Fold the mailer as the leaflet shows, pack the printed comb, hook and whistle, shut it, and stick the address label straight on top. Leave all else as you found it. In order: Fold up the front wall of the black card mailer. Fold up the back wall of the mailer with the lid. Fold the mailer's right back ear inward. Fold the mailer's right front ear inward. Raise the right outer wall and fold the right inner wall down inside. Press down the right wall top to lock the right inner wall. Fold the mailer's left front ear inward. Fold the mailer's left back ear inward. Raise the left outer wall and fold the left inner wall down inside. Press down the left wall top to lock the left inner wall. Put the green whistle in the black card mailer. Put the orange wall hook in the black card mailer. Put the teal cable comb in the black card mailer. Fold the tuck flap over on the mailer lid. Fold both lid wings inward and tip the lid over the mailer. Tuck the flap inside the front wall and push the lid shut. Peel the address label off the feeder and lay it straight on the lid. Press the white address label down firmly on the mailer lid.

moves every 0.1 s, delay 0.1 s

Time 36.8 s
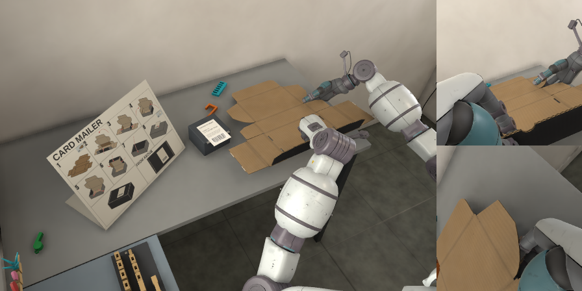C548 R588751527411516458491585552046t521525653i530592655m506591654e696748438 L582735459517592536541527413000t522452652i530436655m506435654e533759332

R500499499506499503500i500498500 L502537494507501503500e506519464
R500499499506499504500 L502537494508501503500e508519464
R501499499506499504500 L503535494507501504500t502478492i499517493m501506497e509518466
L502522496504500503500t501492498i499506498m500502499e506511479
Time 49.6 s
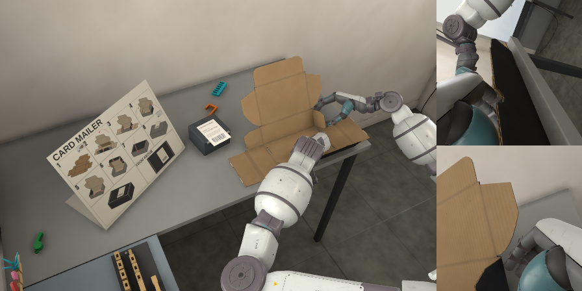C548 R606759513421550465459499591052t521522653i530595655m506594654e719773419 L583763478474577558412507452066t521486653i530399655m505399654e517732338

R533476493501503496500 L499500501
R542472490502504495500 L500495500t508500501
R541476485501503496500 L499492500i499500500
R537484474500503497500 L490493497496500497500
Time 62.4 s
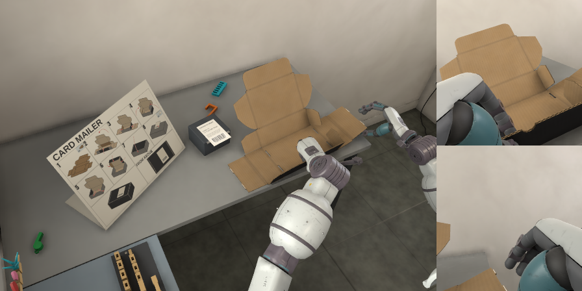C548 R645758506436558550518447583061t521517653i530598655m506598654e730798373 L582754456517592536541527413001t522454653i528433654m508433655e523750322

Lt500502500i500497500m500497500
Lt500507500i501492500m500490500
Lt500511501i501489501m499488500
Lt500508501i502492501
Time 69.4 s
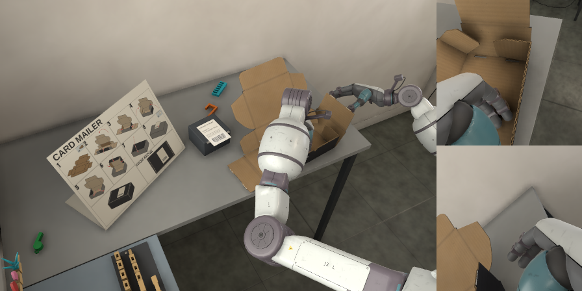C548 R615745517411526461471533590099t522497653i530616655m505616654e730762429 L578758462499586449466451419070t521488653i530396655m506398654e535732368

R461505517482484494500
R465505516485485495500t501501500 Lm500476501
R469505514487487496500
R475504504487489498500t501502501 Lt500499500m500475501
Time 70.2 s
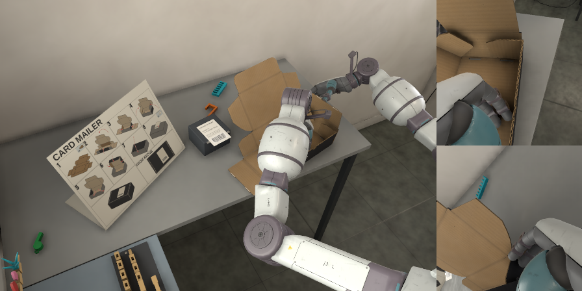C548 R594745517432506427447565554099t523498654i530618655m505617654e703744442 L578758463499586449467452419071t522487654i530396655m505396654e534731368

R501505474512514498500t499508501i499494501m500497500 Lm502477502
R496507477517516498500t499512501i499492501m499493500
R494510480521514499500t499508501i500495501 Lm501476502
R496513484524512501500t499503500i500499500
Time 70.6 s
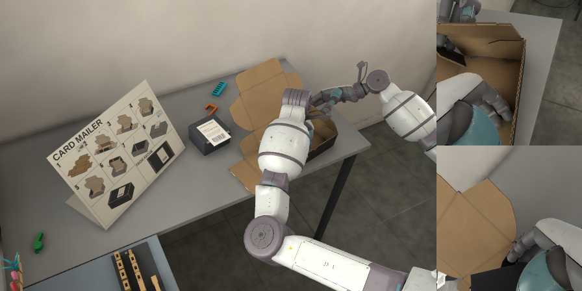C548 R593746507420522444462554575088t523506655i529610655m507618654e717760432 L578757463499586449466451419070t522487654i530396655m506396654e535732368

R499517489525510502500t498498499
R501515493521507502500t498496499i500503500m499497501 Lt499500500
R502511497511504501500t497495499
Rt497495499i500502499m499499500 Lm500477502
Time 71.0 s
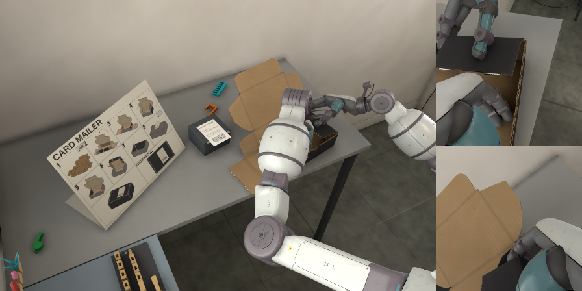C548 R592750504414535463471526592088t524506654i530613655m507615655e723768424 L578757462499586449466451419071t522487654i530396655m507396654e535732368

Lt498500499
Rt498496500
Rt498497500i500501500m499499500 Lm499477502
hold
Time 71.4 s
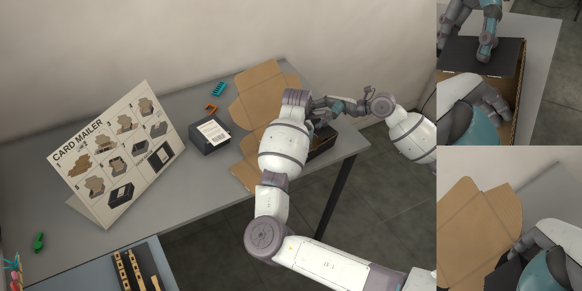C548 R592751503414535464471525592093t523502654i530614654m507616654e724768424 L579757463499586449466451419071t521487653i530396655m506397654e535732368

R501501505495502497500m499499500
R500496511487503493500t498498499i500501500m499500500e495483517
R502493517483504491500t498497499i500503500m499502500
R506494520482505490500t499500500i500502500m500501500 Lt500499501
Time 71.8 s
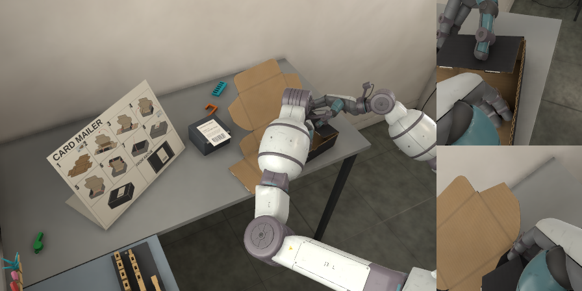C548 R592749506415535461475538589097t523499653i530615655m506616654e721763430 L579757462499586449466452419071t521488653i530396655m506397654e535732368

R509497522483503492500t499497500i500504500m500505500
R510500524484499496500t499500500i500501500m500501500
R508504524488495500500t499497500i500503500m500503500
R504506522493492503500m499500500
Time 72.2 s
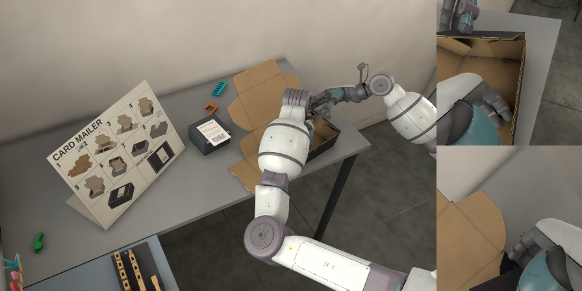C548 R596747514417531453479560577103t521496653i530619655m506620654e717754437 L579757462499586449466451419071t521487654i530396655m506396655e535732368

R499506517497492504500t499495500i500504500m500504500
R496504514500494504500t500496500i500503500m500501500
R495503511502496504500t500497500i500503500m500504500
R494504510502497504500t501495499i500505500m500506500
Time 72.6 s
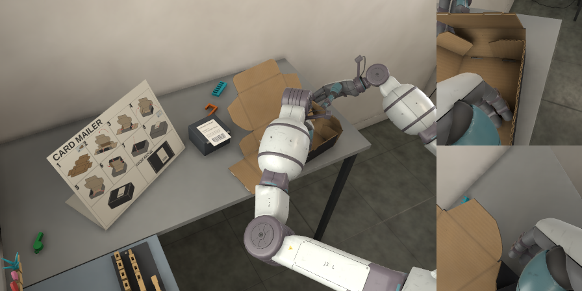C548 R596748520421524443467561572113t521490653i530624654m506622654e710749440 L579757463499586449466451419071t521488654i530396655m506397655e535732368

R495503508502498503500i500503500 Lt500499499
R497502505501499501500i500502500
hold
Rt500501500 Lt500499500
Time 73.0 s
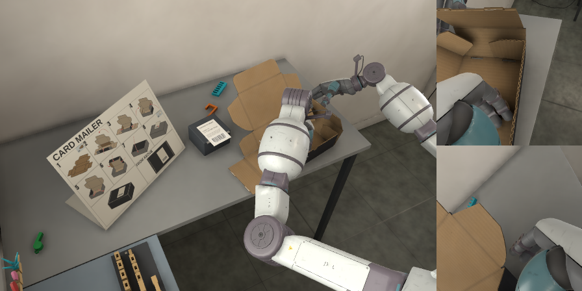C548 R595748522422523441463559572119t521486652i530628654m506628655e708748441 L579757463499586449466451419070t521487653i530396655m506397655e535732368

Rt500502501 Lm499477501
hold
R499503502t500502501
R499504503t500503501
hold
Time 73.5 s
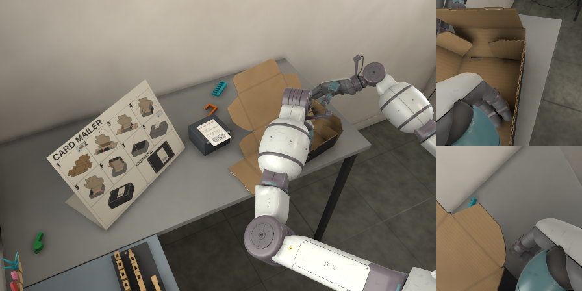C548 R595749522422523441463559572119t521487652i530628654m506628655e708748440 L579757463499586449466451420070t521487653i530396655m506397655e535732368

Lm500477501
hold
Lt500500501
R498503501499498501500
R494504500496492504500
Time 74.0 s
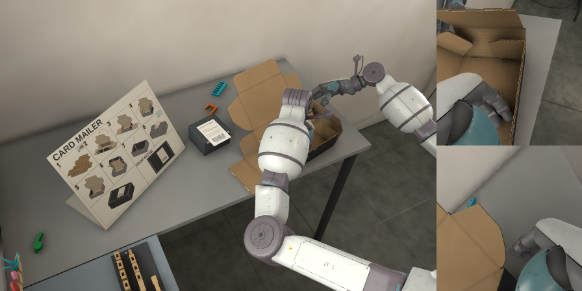C548 R595749522423522441462559571119t522489653i530628654m506628655e707747441 L579757463499586449466451419071t522488654i530396655m506397654e535732368

R489504498494486507500t500501500
R488503497493485509500 Li500501500m500489502
R490502495494487508500t500502501i499498501m500498500 Lt500496500i499503500m500498501
R495501496496492504500t500504501i499499500m500499500 Lt500492499i499506500m500502500
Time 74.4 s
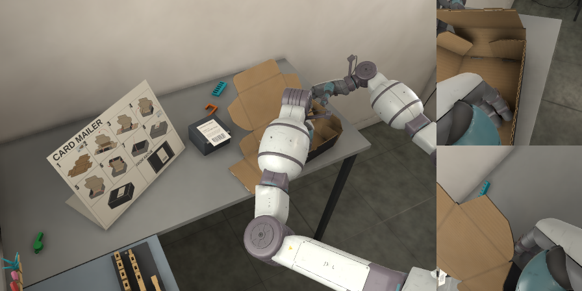C548 R591749519435508425442559556118t522490653i530627654m506628654e695738444 L579758463499586449466452420069t522488654i530397655m506398654e535732368

R499500496498496500500t500509502i500496501m500497500 Lt500492499m500501500
R502499495499498499500t500518503i500491502m500495500 Li500504500m500501501
R502499494499499499500t500528503i500483504m500491501 Lt499496500i500503500m500502501
R502500494499500499500t500530502i499481504m500490501 Lt499498500
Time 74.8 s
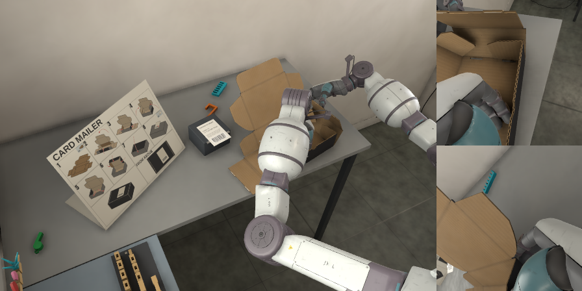C548 R592748517438505422439560552093t522507657i530618657m506622655e695738444 L579759463499586448465451420058t523481653i529403655m506404653e535732368

R502499495499501498500t501523500i499485502
R502499494499501498500t500509498i500492500 Lt499500500
R502499493499501498500t500498499i500499499 Li500499500
R502498494499501498500t499491498i500503498m500500499 Lt499500500
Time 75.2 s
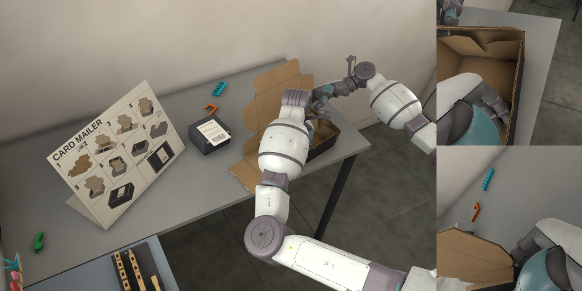C548 R592748514437506423442562552063t523526656i529605658m506615655e698742443 L579759463499585448465451420057t522482653i529404655m506405653e535732368

R502498495499501498500t499507495i500486495m500481498 Lt499500500
R501500496499501499500i500486496 Lt499500500
Rt500506498i500492498m500486499
R499500500t499498500m500493500
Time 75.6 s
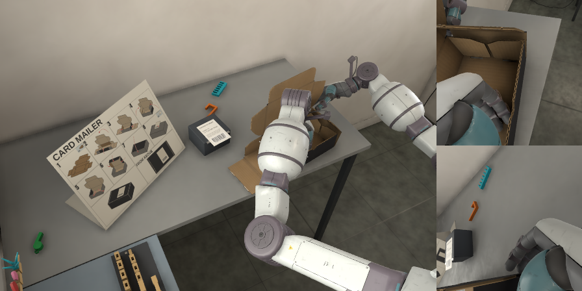C548 R593747513436506424444564553046t522530652i529593654m506601654e700744442 L579759463499585448465451420057t522483653i529404655m506406653e535732368

Rt500498501i501500500m500494500
hold
Rt500499500
R499500499501502499500i500501500m500498500 L499505499
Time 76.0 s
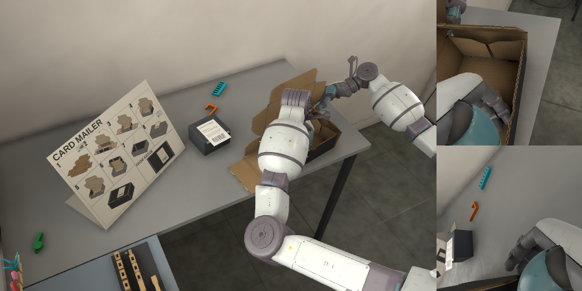C548 R593747513436506424444564553048t522528653i530593654m506599655e700744442 L579759463499585448465451420057t522483653i529404655m506407653e535732368

R498500497502506497500t500500499m500501500 L499507499t499500500
R497501495503509496500t500501500m500501500 L499508499
R497502494504510495500t500501500m500501500
R496502495505509496500t500500501e518514493
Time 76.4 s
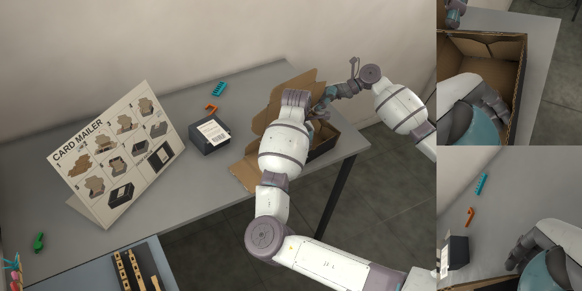C548 R592747512428514432454564561049t522528652i530594654m506600655e705750439 L579759463499585448465451420057t522484653i529405654m506408652e535732368

R496503495505508497500t500499500i500501500m500501500
R497503494505507498500t500497500i500503500m500503500
R498502494506505499500t499491500i500507500m500507500
R498502494506504500500t499493500i500502500m500503500
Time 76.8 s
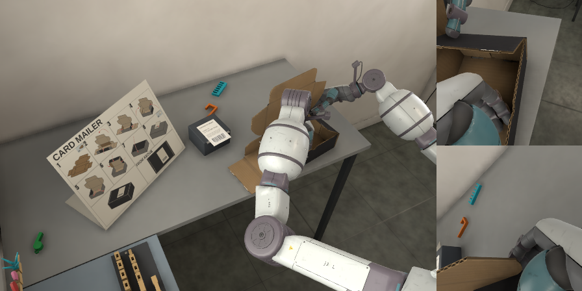C548 R591747509422521441462560571056t522524653i530597654m506604655e711755436 L579759463500585448465451420057t522484653i529405654m506408652e535732368

R498503495507503501500t499490500i500504500m499504500
R498504494507502501500t499492500
R498503494507502501500t499489500i500506500m499505499
R499503495507502502500i500503500m500502499
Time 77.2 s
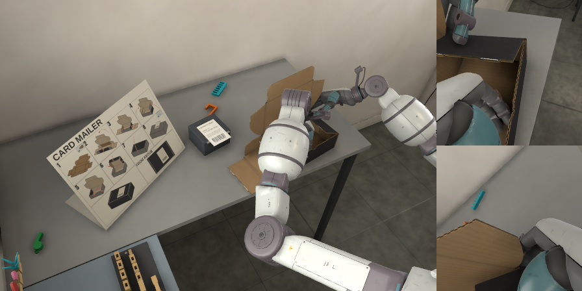C548 R590748507420527447465551578072t522513653i530601654m506609654e715759433 L579759463500585448465451420057t522484653i529405654m506408652e535732368

R499504494508502502500t499490500i500505501m500505500
R499504494508502502500
R499505494508502502500t499491500i500506500m500507500
R501506496510502503500t499495500
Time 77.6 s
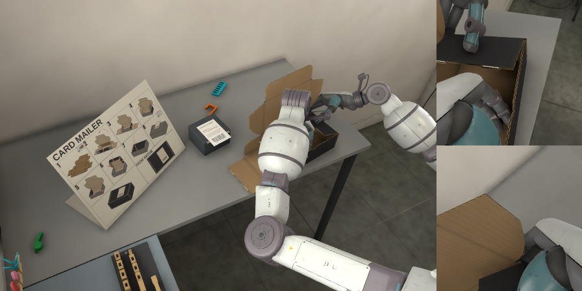C548 R590749505417531453466541585089t522503653i530607655m506616654e718764429 L579759463500585448465451420057t522484653i529405654m506408652e535732368

R502508497514503503500t498493500i500507500m500507500
R502508498513503502500t498492499i500508500m500506500
R501506499508502501500t497493499i500507500m500502500
Rt496496499i500505500m500499500
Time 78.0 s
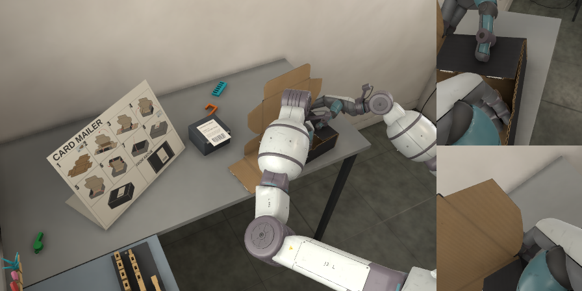C548 R591751504415536461469525592105t524494653i530617655m506623654e721768425 L579759463500585448465451420057t522484653i529405654m506408652e535732368

Rt497502500i500501500m500496500
Rt498505501i500498500m500499500
R501502502501503496500t498512502i500493501m500498501
R503502506502511489500t498520502i499488501m500496500
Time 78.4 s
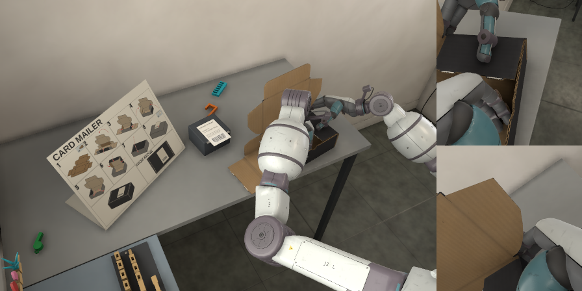C548 R592752504415537463471526592102t524496653i530616655m506620654e722768425 L579759463500585448465451420057t522484653i529405654m506408652e535732368

R505500509504518484500t498529501i499484501m500492500
R505500509504520483500t498525500i500487500m500492500
R505500507503519484500t497514499m500493500
R503501504502516487500t497505498i500496499m500494500
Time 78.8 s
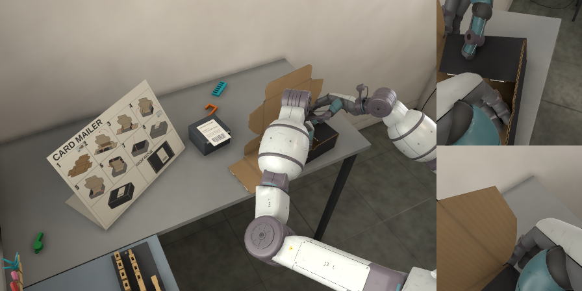C548 R594751508419557486502526597066t526519655i530600656m506611655e721766427 L579759463500586448465451420057t522484653i529405654m506407652e535732368

R502502501501513490500t496501499i500499499
R502503499500511492500t496497499i500504499m500499500
R502504498500512493500t496494500i500506500m500498500
R501504497500512493500t496491499i500508500m500501500
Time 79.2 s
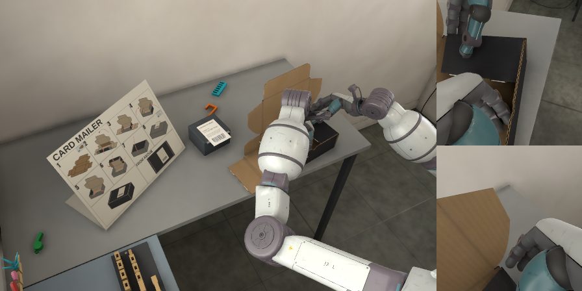C548 R596752508425566501523525594069t525516654i530602655m506607654e716765427 L579759463499585448465451420057t522484653i529405654m506408652e535732368

R500504495500511494500t495495499i500503500m500498500
R500504496500510495500t495497499
R501505496500510495500t497503500i500496500m500497500e492499499
R500506495501509496500t497504500i500499500m500499500e493500499
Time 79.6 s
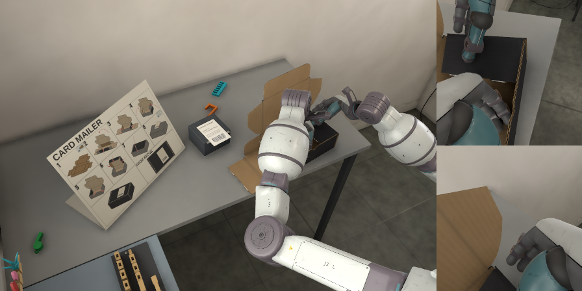C548 R597752506430571512539523589075t524510653i530605655m506605654e712766427 L579759463499585448465451420057t522484653i529405654m506408652e535732368

R499506495502509497500t498512500i500494500m500497500
R499507496501508497500t499522498i500488499m500494499
R499506497502508497500t499517498i500490499m500495499
R499507498502507497500t499514498i500492499m500494499 L498507499498500500500
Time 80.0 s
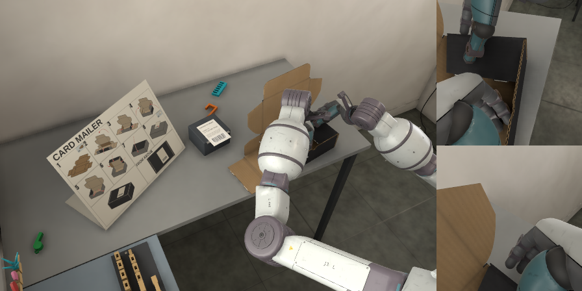C548 R597753504434573521549520585056t524522653i530596654m506601654e710766426 L579759463500586448465451420057t522484653i529405654m506407652e535732368

R499506498502506497500t499510499i500494500m500493500
R499506499502506497500t498510499i500494500
R499506499503506497500t499511499i500494500m500494500
R500507500503505497500t498494501i500504501m500498501
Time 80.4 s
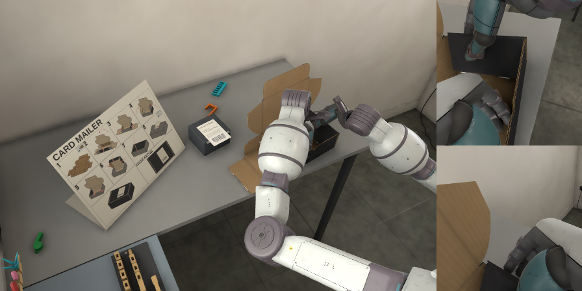C548 R597755503440574531558515580038t523532652i530587654m506593654e706768424 L579759463500586448465451420057t522484653i529405654m506407652e535732368

R500507501503503497500i500503501
R500507501502503497500t498495501i500502501m500501501
R500507500502502498500t499507499i500494499m500499499
R499507500502501498500t500520497i500488498m500495499
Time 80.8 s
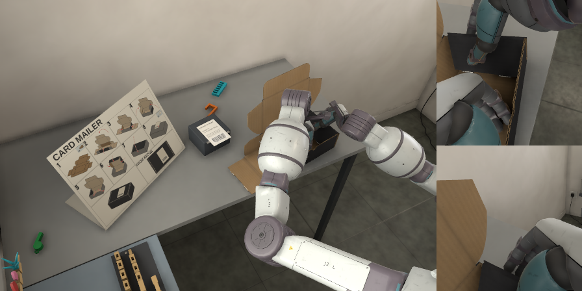C548 R598756503444574536562510578044t523526653i530588655m506592654e705768424 L579759463500586448465451420057t522484653i529405654m506407652e535732368

R500507501501500497500t500522495i500487497m500494498
R501506502t501528492i500485496m500492498
R502506503500501499500
R502505503499502499500i500490497m500496499e501498502
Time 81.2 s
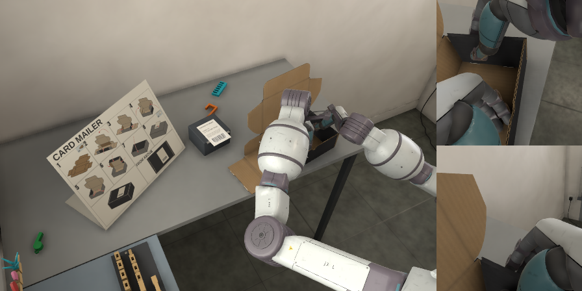C548 R598758503446575538563507577016t523543650i530576652m506584652e705769423 L579759463500586448465451420057t522484653i529405654m506407652e535732368

R502505504498504499500t501519494i500486496m500493499
R502505506496507500500
R502506506495507501500t501521493i499486496m500494499
R502506506496503501500t501523492i499486496m500496500
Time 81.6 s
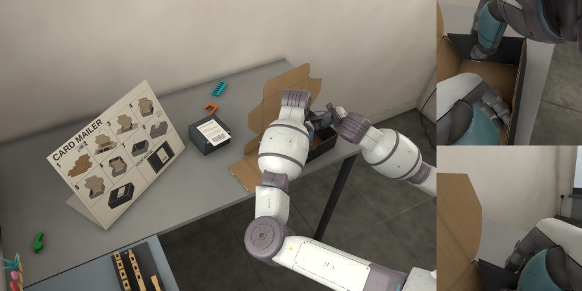C548 R598758503448576539569511572012t523543651i530573652m506577651e702768423 L579759463500586448465452420058t522483653i529404654m507407653e535732368

R503506507497500501500t502524492m500497500
R503507507498498501500t503525491i500486495m500498500
R503507506498498501500t503526491
R504507507498498502500m500499500
